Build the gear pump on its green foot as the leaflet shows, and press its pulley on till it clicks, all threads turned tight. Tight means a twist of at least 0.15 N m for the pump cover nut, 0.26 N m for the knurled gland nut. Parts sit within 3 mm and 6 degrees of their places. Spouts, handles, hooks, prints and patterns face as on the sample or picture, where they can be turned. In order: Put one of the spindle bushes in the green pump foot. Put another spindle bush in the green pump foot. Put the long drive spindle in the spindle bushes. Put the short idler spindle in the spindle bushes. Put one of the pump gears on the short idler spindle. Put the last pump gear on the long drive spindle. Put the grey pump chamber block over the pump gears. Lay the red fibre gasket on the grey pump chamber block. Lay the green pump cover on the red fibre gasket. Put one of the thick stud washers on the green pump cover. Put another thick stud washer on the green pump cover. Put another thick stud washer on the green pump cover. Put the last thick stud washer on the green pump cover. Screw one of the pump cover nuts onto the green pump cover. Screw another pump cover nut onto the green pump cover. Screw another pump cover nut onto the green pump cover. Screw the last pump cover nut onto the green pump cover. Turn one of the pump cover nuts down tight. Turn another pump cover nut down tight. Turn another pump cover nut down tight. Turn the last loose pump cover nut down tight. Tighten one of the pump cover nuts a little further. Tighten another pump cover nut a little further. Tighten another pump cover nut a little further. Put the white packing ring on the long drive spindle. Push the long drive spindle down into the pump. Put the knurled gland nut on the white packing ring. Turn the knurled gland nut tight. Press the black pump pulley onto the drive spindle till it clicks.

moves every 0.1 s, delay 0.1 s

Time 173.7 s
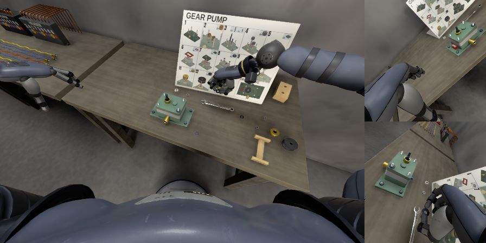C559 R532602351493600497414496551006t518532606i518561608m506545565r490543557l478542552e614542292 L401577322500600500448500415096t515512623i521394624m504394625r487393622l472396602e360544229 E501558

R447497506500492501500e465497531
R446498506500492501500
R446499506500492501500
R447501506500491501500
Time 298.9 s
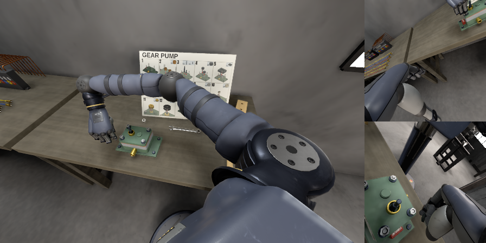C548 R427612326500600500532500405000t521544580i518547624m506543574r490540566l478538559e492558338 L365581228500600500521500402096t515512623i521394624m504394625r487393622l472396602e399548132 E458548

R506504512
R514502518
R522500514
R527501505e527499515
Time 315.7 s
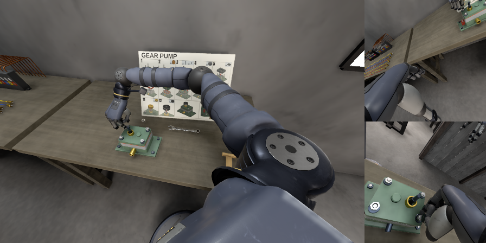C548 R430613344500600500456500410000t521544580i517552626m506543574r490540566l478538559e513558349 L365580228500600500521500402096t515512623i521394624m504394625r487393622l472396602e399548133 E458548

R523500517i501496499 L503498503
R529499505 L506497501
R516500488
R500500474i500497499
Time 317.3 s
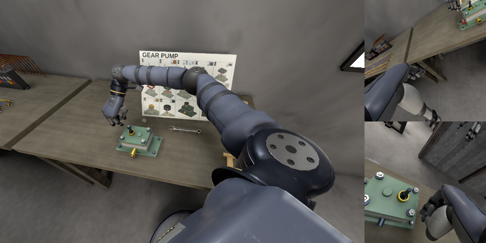C548 R429613344500600500456500410000t521544580i517548624m506543574r490540566l478538559e512559348 L366581228500600500520500402096t515512623i521394624m504394625r487393622l472396602e399548132 E458548

R515501515
R522500515
R525501505i499502501e526498506
R516502489e515497504
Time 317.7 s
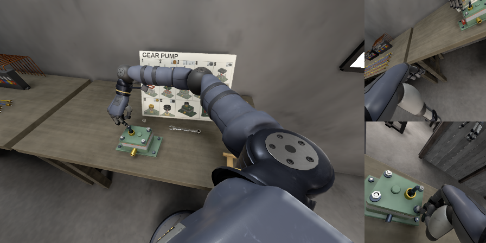C548 R435613349498600500456500410000t521544580i516555626m506543574r490540566l478538559e520558350 L366581228500600500520500402096t515512623i521394624m504394625r487393622l472396602e400548132 E458548

R505502477i501495499
R494502479i501496499 L506497497
R488501489i501496499 L505496497
R498503504
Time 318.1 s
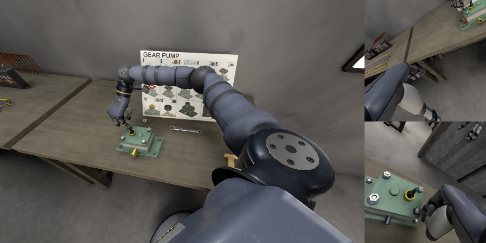C548 R431613345500600500456500410000t521544580i517548625m506543574r490540566l478538559e514559349 L365580228500600500520500402096t515512623i521394624m504394625r487393622l472396602e398548133 E458548

R510502514i500498499
R521502509i499500500 L499501502
R526502498i500497499
R516502485i501495498e513499503
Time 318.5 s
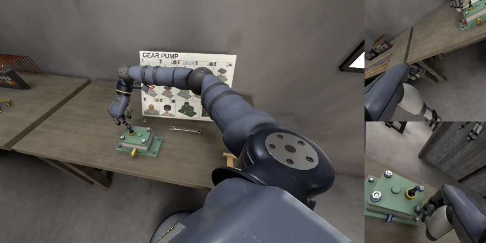C548 R436613348497600501455500411000t521544580i516554626m506543574r490540566l478538559e521559349 L366581227501600500520500402096t515512623i521394624m504394625r487393622l472396602e401548131 E458548

R504502476i502491497e496499499
R494501478i501494498e482499496
R491501487i500499500 L506497497
R497503508i499503501
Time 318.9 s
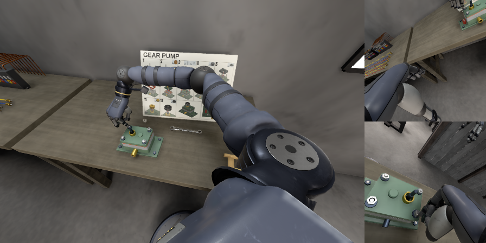C548 R431613344500600500456500410000t521544580i518544623m506543574r490540566l478538559e513558350 L365580228500600500521500402096t515512623i521394624m504394625r487393622l472396602e398548133 E458548

R506502520i500501500
R518502516i500501501 L498501502
R525501504 L501499499
R517500488500499499500i500498499
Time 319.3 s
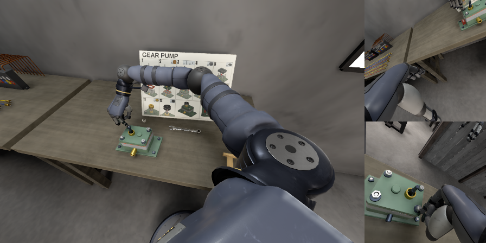C548 R436613349498600501455500411000t521544580i516554626m506543574r490540566l478538559e520558349 L366581227501600500520500402096t515512623i521394624m504394625r487393622l472396602e401548131 E458548

R506501475i501494498
R493499478i500498499 L506496497
R478496491i499504501
R484500503i499506502e483497496
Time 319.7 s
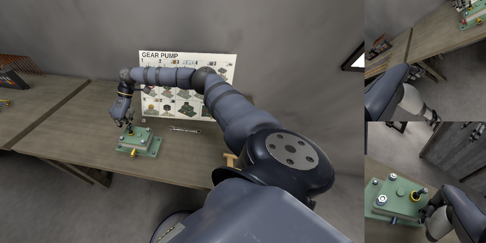C548 R433613345500600500456500410000t521542581i519538621m506543574r490540566l478538559e513559348 L365579228499600500520500402096t515512623i521394624m504394625r487393622l472396602e397548132 E458548

R500504509i499508503 L493504499
R518505507i499507503
R526505499i499505502
R513506490i499505502
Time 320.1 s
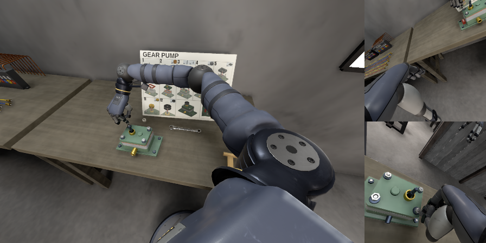C548 R438612347500600500457500410000t521543580i518545624m506543574r490540566l478538559e520557351 L366580228500600500520500402096t515512623i521394624m504394625r487393622l472396602e399548133 E458548

R492504486i499505501 L502499502
R476500488i500501500
R473499496
R486499512i499503501
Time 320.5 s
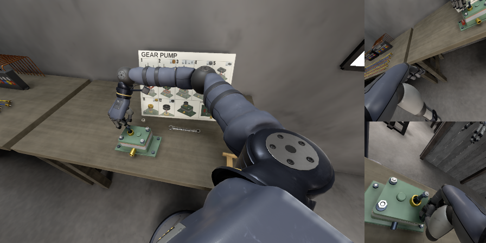C548 R432613343500600500457500410000t521544580i518546624m506543574r490540566l478538559e514559349 L365579228500600500520500402096t515512623i521394624m504394625r487393622l472396602e398548133 E458548

R507500521i499502501e503497500
R523499516e519496505
R527499504
R515502487
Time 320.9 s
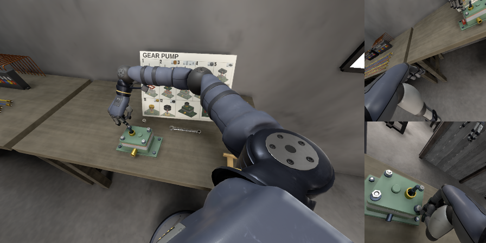C548 R437613348500600500457500410000t521544580i517548625m506543574r490540566l478538559e519558349 L366581227500600500520500402096t515512623i521394624m504394625r487393622l472396602e399548132 E458548

R496500478
R481498484i500501500
R475498494i499504501
R478496506i499503501
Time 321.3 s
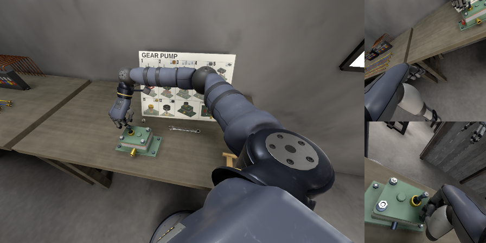C548 R433613343500600500457500410000t521544580i518545623m506543574r490540566l478538559e514559349 L365580228500600500520500402096t515512623i521394624m504394625r487393622l472396602e398548133 E458548

R487496512
R496496509i500499500
Ri500499500
Ri500501500
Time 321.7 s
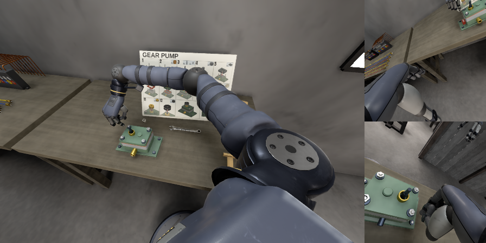C548 R429612346500600500457500410000t521544580i517547624m506543574r490540566l478538559e511559348 L366580228500600500520500402096t515512623i521394624m504394625r487393622l472396602e399548132 E458548

hold
hold
hold
R502495500500504500500i500502501
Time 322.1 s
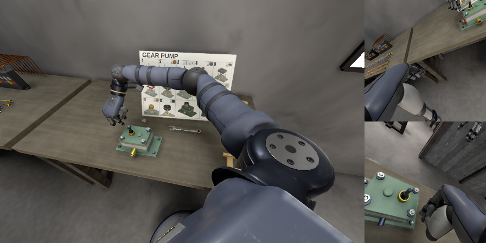C548 R429612346500600500457500410000t521544580i518546624m506543574r490540566l478538559e511559348 L366580228500600500520500402096t515512623i521394624m504394625r487393622l472396602e399548132 E458548

R503490500500507500500e510491504
R506488500500511500500
R510490500500514500500 L500500500
R514492500500515500500
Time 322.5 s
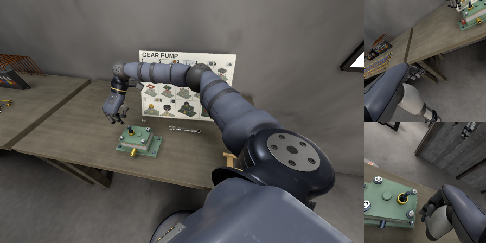C548 R432607346500600500443500418000t521544580i518547624m506543574r490540566l478538559e519555350 L366580228500600500520500402096t515512623i521394624m504394625r487393622l472396602e399548132 E458548

R517494501500516500500
R518496501500517500500
R520498501500516500500
R522500504500516500500
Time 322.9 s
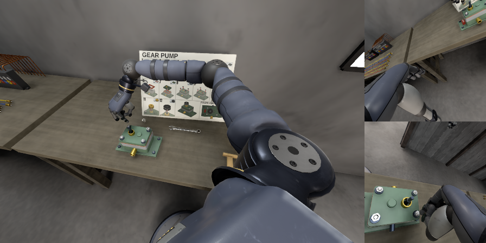C548 R438605346500600500427501432000t521544580i518548624m506543574r490540566l478538559e532553352 L365580228500600500520500402096t515512623i521394624m504394625r487393622l472396602e399548132 E458548

R525501506500516501500e537493501
R529499502499516501500
R531498498499516500500
R524505495500515499500
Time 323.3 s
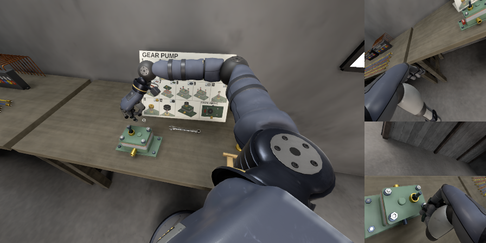C548 R450605347500600500413500451000t521544580i518548624m506543574r490540566l478538559e550551351 L366580228500600500520500402096t515512623i521394624m504394625r487393622l472396602e399548132 E458548

R515512494500513500500
R507517495500509500500
R502516498500505500500
R500510500
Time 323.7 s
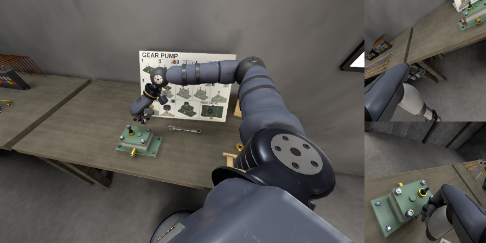C548 R455610345500600500406500467000t521544580i518548624m506543574r490540566l478538559e556552350 L366580228500600500520500402096t515512623i521394624m504394625r487393622l472396602e399548132 E458548

R500504500
hold
hold
R496501496
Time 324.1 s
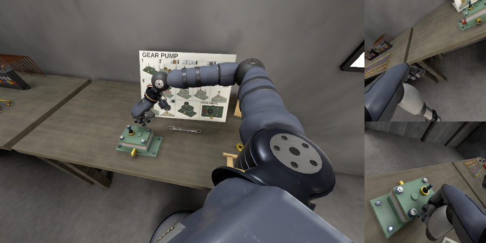C548 R455612345500600500405500467000t521544580i518548624m506543574r490540566l478538559e555552350 L365580228500600500520500402096t515512623i521394624m504394625r487393622l472396602e399548132 E458548

R495503493
R507503497
R521501502
R526499495
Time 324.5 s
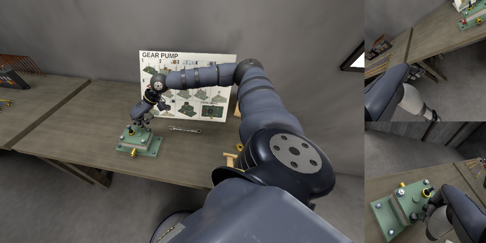C548 R458613344500600500405500467000t521544580i518549625m506543574r490540566l478538559e559553349 L366580228500600500520500402096t515512623i521394624m504394625r487393622l472396602e399548132 E458548

R521500485i500499500
R502501481e500495501
R482499488e481495506
R475499506500500499500
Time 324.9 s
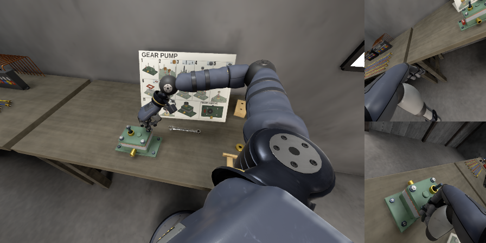C548 R461613340500600500405500467000t521544580i518543623m506543574r490540566l478538559e559552349 L365580228500600500520500402096t515512623i521394624m504394625r487393622l472396602e398548132 E458548

R479499520i499505502
R497499523i499506502
R518502509i499502501
R524501491i499502501
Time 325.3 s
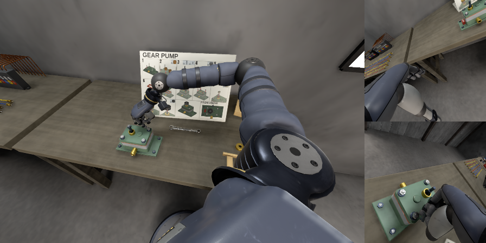C548 R459613344500600500405500468000t521544580i517548624m506543574r490540566l478538559e560552348 L366580228500600500520500402096t515512623i521394624m504394625r487393622l472396602e400548132 E458548

R516499479
R498500478
R479499489
R474499507
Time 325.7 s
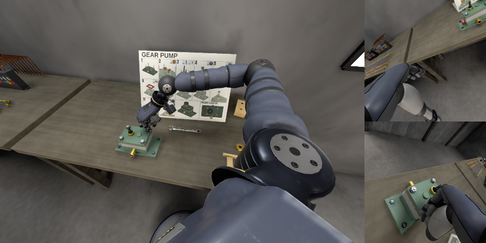C548 R459613339500600500405500467000t521544580i518543623m506543574r490540566l478538559e558553350 L365580228500600500521500402096t515512623i521394624m504394625r487393622l472396602e398548133 E458548

R479500519i499505502
R500501519i499503501
R520500509i500501500e518497496
R527499494
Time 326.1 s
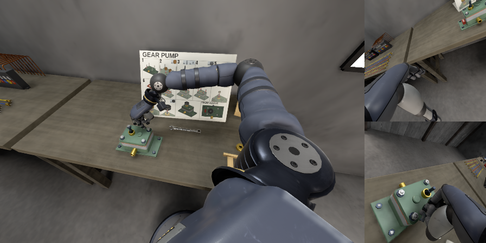C548 R457613344500600500405500468000t521544580i517548625m506543574r490540566l478538559e559552349 L366580228500600500520500402096t515512623i521394624m504394625r487393622l472396602e399548132 E458548

R520498483i500499500
R500501481i500502501
R481500491i500501500
R475500507i500501500
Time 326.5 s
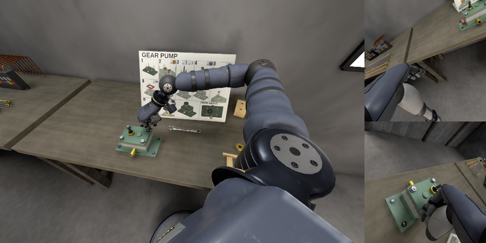C548 R460613339501600500405501467000t521544580i519541622m506543574r490540566l478538559e559552349 L365580228500600500520500402096t515512623i521394624m504394625r487393622l472396602e398548133 E458548

R479499520i499505502
R496498523i498509505
R511497521i497513506
R515498512
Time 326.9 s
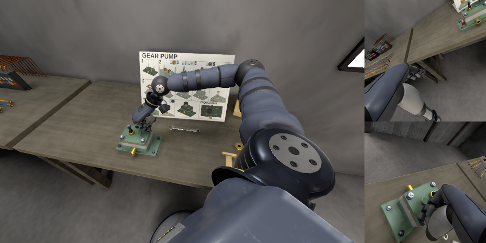C548 R460613341501600499406501467000t521544580i518544623m506543574r490540566l478538559e559553351 L365580228500600501520501402096t515512623i521394624m504394625r487393622l472396602e398548135 E458548

R510500501i498508502
R494501497i498508502e496495502
R480500497i499506502
R475497506i499505502
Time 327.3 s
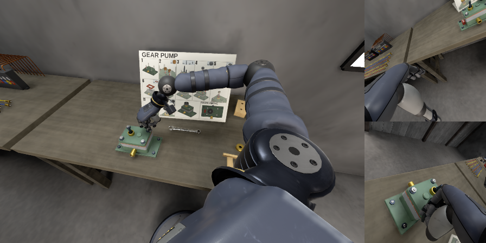C548 R461614339501600499405501467000t521543580i518542622m506543574r490540566l478538559e559552348 L365580228500600500520500402096t515512623i521394624m504394625r487393622l472396602e398548132 E458548

R477497517i499507503
R497501520i499505502
R519502511i500501500
R528499495i500499500
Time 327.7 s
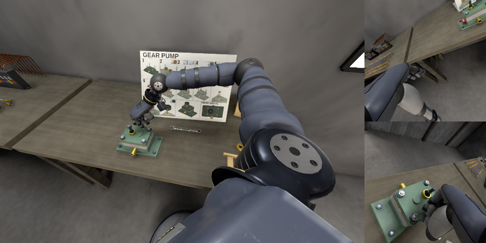C548 R459613344501600500405500468000t521544580i517550625m506543574r490540566l478538559e559553349 L366581228500600500520500402096t515512623i521394624m504394625r487393622l472396602e400548132 E458548

R523498483
R501500480i500498500
R480500485i500498500
R474499506
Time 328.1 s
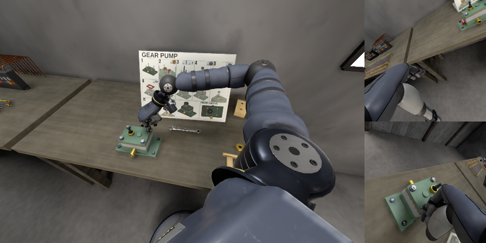C548 R460613339501600500405501467000t521544580i518541622m506543574r490540566l478538559e559553349 L365580228500600500520500402096t515512623i521394624m504394625r487393622l472396602e398548133 E458548

R479499521i499504502e481498505
R497498524i498508504
R511497522i498511505
R514498512i498511504
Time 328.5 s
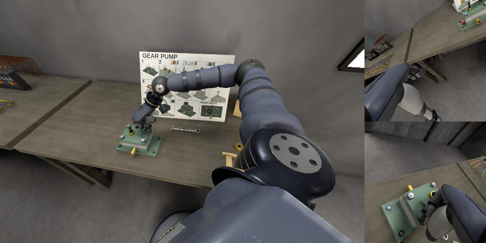C548 R459614341502600498406501467000t521544580i518542622m506543574r490540566l478538559e559553352 L365580228500600501521501402096t515512623i521394624m504394625r487393622l472396602e398548135 E458548

R510501501i498508502
R495501498i499505501
R481500500i498506501
R475498508i498507502
